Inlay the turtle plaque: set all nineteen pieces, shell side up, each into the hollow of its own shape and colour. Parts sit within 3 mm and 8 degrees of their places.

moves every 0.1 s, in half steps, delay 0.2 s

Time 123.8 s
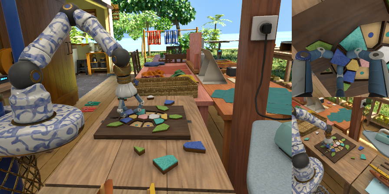C517 R476582461506599509556504417038t500472632i522513632m476513633e416474491

Rt500499500i503502500
R500498500
R500494500
R500486503
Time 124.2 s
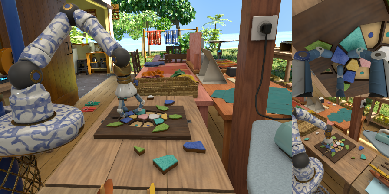C517 R476582461506599509556504417043t500470632i525514632m474514633e416474491

R502480506500498500500
R508476524498494501500t500500501e484500509
R519476548498490501500e481510522
R529482576496484501500
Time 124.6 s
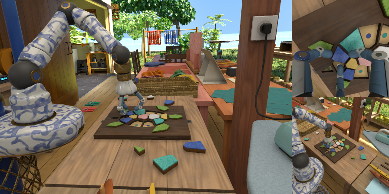C517 R477579462506599509557504418044t500470632i526515632m474514633e414473491

R539488598496478501500
R545494616496474501500
R546498621496474501500e504542535
R547500622496474501500e511550534
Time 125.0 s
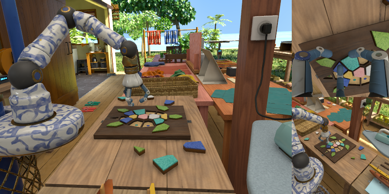C517 R483576480504600506567502426044t500470633i526515632m474514633e411476496

R548500624497474502500e522552529
R547500620497474502500e531552522
R547504620497474502500e539556516
R543510610498476501500e546558511
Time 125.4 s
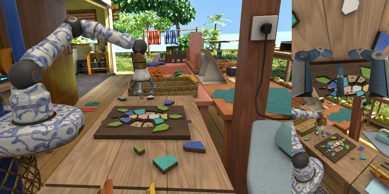C517 R492576506501600502580501440044t500470633i526515632m474514633e413486503

R538516594498480501500
R528518567500486500500
R516520538502492499500
R508516517503496500500
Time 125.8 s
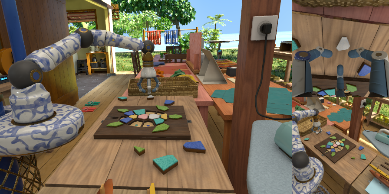C517 R499578528499600499588500453044t500470633i526515632m474514633e422499506

R504512505
hold
R500502500
hold
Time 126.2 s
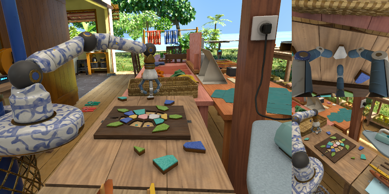C517 R501581531499600499590501456044t500470633i526515632m474514633e426504506

hold
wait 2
R501510502499500498500t500502500i499499500m501500500
R503520500t500504499i497498499m504498499
R501524502t500503500i499499500m502499500
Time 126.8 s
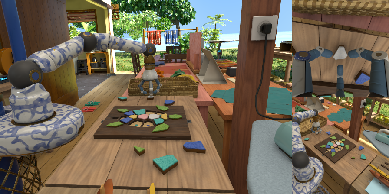C517 R501582531499600500590501456044t500470633i526515632m474514633e426504506

R500520500t500501500i499500500
R499514498t500503499i496498499m503498498
Rt500499500i500500501m501500500
R500500500t500502499i498498499m503498499
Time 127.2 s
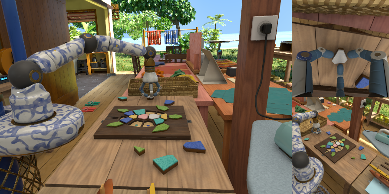C517 R501586532500600499590500456039t500473632i524514632m476513632e426506507

Rt500500501i500500501m500500501
Rt500501500i498499500m502499500
Rt500503501i497498501m503499501
Rt500505500i496498500m504498500
Ri496498500
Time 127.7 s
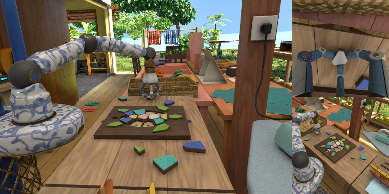C517 R501587532500600499590500456034t500474632i522513632m479512632e426506507

Rt500499500i499500500m500499500
Rt500500499i497498498m503498498
Rt500503497i494496496m506497496
Rm506497497
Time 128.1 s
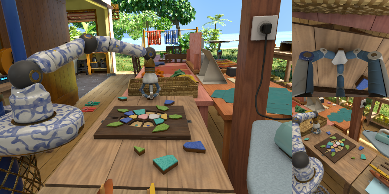C517 R501587532500600499590500456030t500476633i520512633m480511633e426506507

Rt500504498
hold
hold
R500488500
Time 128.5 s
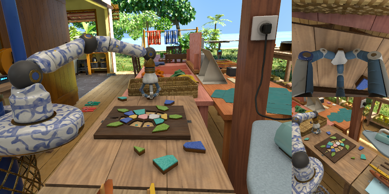C517 R501587532500600499590500456028t500477632i519511632m482510632e426506507

R499476498
R497462492
R493454480502498499500e482472499
R481452454500494497500
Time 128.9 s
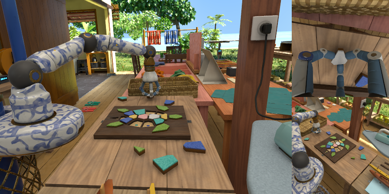C517 R501584531500600499590500456028t500477632i519511632m482510632e426505507

R469454426498490497500
R458470397498486497500
R449486376498482497500e444426482
R443496368496482495500e449430476
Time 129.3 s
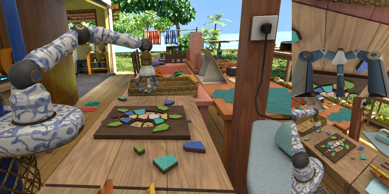C517 R497574520502600500592498461028t500477632i519511632m482510632e419495506

R440498363496482495500e458432467
R441500362496482495500e468434457
R442502363495482496500e477440452
R444504365495482496500e485444446
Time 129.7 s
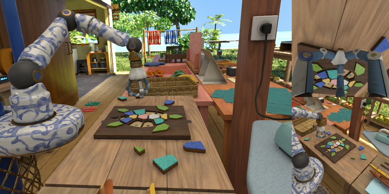C517 R486573492506600500596494473028t500477632i519511632m482510632e409479500

R445506366495482496500e493448440
R452512386495484496500e501458444
R460516407496488498500e508468454
R474516439496492498500
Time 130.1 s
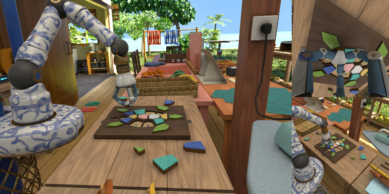C517 R475574464510599499599490486028t500477632i519511632m482510632e406466487

R488516467
R496514488
R500510497
hold
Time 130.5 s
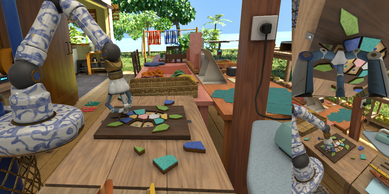C517 R470578452512599499599488491028t500477632i519511632m482510632e408461480

R500500500
hold
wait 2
R500508500
R500516500498502501500
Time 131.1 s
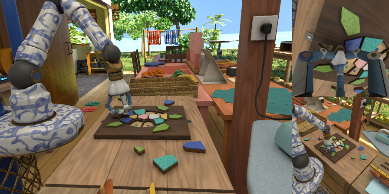C517 R471578452511599498599488491028t500477632i519511632m482510632e409462480

R500518500
R500514500
R499508498
hold
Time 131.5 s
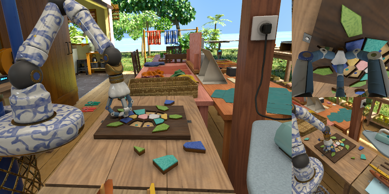C517 R471581452511599497599489490028t500477632i519511632m482510632e411463481

R500500500
hold
hold
Rt500502500i498498499m503498499
Rt500501500i499500500m501500500
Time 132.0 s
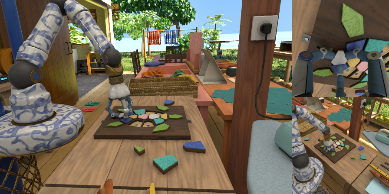C517 R471582452511599497599489490028t500477632i519511632m482510632e411464481

Rt500499500i501501500m499500500
Rt500498500i501501500m498501500
Rt500497499i502501499
Rm498501499
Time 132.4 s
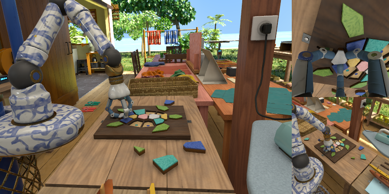C517 R471582452511599497599489490030t500476632i520511632m481511632e411464481

Ri502501500m498501500
Rt500500501m498501500
R500498500t500500501i501501501m498501501
R500494500i501501501
R500486497
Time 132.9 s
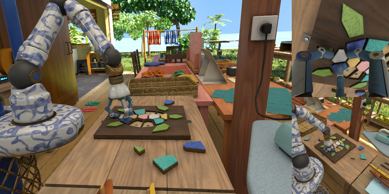C517 R471582452511599497599489490035t500474632i522512632m478512632e411464481

R501480492500498500500
R507478472501496502500
R516478445500490503500e523496478
R526482415498486504500e546500468
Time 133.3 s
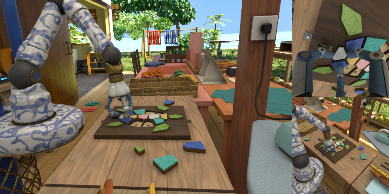C517 R471580452511599497599489491036t500474633i523513633m477513633e410463480

R532488389498482507500e568506451
R536494371499478508500e582514439
R538498364499476506500e586522435
R538500364499478506500e586530431
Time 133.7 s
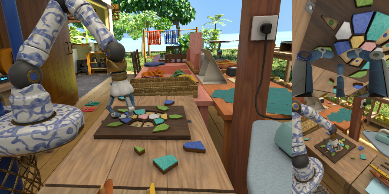C517 R476576435508600498600492501037t500474633i523513633m477513633e419462473

R538504367499478506500e582538426
R535510374499478506500
R529514396499482506500
R521516424498488504500
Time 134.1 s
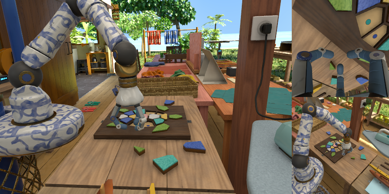C517 R485576407503600499598498518037t500474633i523513633m477513633e438469458

R512518456498494501500
R506516481
R501510494
R500506500
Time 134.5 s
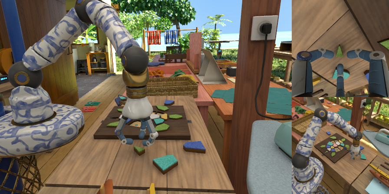C517 R490580390499600499596501527037t500474633i523513633m477513633e448476447

hold
hold
R500500500
hold
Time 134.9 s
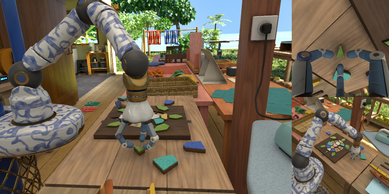C517 R490581389499600499596501527037t500474633i523513633m477513633e449477446

hold
R500510500500498500500t500506500i496498500m505498500
R498520501
R500524503i496497500m505498500
R500520500t500501500i499499500m501499500
R499512498t500500499i497498498m503498498
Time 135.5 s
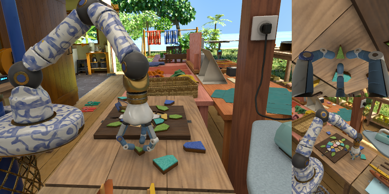C517 R490584389499600499596501528030t500478633i520512633m480512633e450477446

Rt500499500i498499500m501499500
Ri498499499m502499499
Rt500502499i496498498m504498498
Rt500504500i497499500m503498500
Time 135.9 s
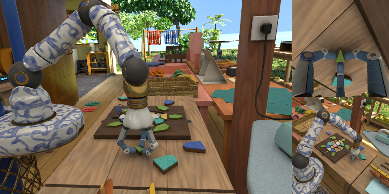C517 R490586389500600499596501528024t500479632i517510632m483510632e451478445

Rt500505500i497498501m503498501
Rt500504501i498499502m502498502
Rt500504501i497498501m503498501
Rt500500499i499499499m501499499
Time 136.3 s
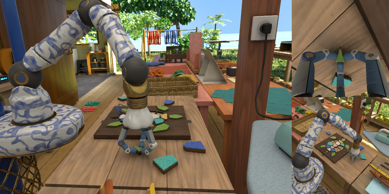C517 R490586389500600499596501528017t500483632i514508632m486508632e451478445

Rt500502498i496498497m504498497
Rt500503496i495497495m505497495
Rt500503497i495497496
Rt500504498i494497497m506497497
Rm505498498
